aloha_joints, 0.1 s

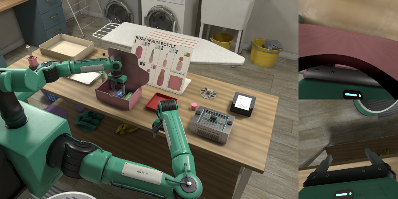R joints 56 78 -49 118 -93 99 -143, 464 -433 79, 0 0 -100, 0 100 0, 110. L joints 87 8 -87 60 86 -90 52, 716 5 46, -1 0 -100, 0 -100 0, 62. Torso joints 516. Base. Camera -312 -745 1045, 68 35 -65, 46 -89 -1
[1.515, 0.141, -1.519, 1.048, 1.505, -1.578, 0.906, 0.56, 0.970, 1.364, -0.861, 2.065, -1.618, 1.729, -2.488, 1.00, 0.516, 0.000, 0.000, 0.000]

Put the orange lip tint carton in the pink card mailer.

[1.565, 0.178, -1.479, 1.080, 1.529, -1.645, 0.901, 0.56, 0.971, 1.363, -0.861, 2.065, -1.619, 1.731, -2.486, 1.00, 0.516, 0.000, 0.000, 0.000]
